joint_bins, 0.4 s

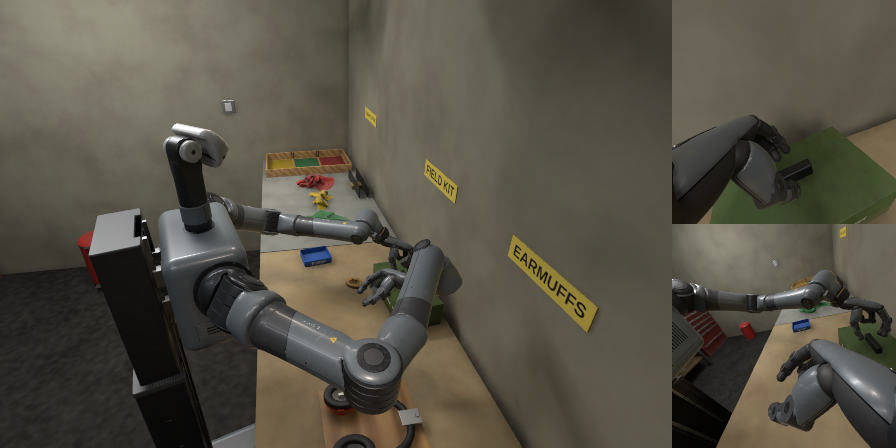R joints 55 73 -48 106 142 -82 -8, 418 -139 1064, -77 19 -60, 33 93 -13, 18, tips 17 23 124, 26 70 125, 6 44 75, -13 41 67. L joints 45 39 -47 92 47 -51 48, 681 52 941, -1 -38 -92, -98 19 -7, 41, tips 17 -19 124, 26 -77 125, 6 -76 125, -13 -40 62. Torso joints 676. Base. Camera 28 -810 1709, 36 80 -48, 91 -42 -1

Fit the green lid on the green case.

128 128 128 127 128 127 127 47 128 128 128 128 128 128 128 128 128 128 128 128 84 165 171 186 193 148 125 160 128 130 128 128 127 127 128 126 128 128 128 130 129 128 128 128
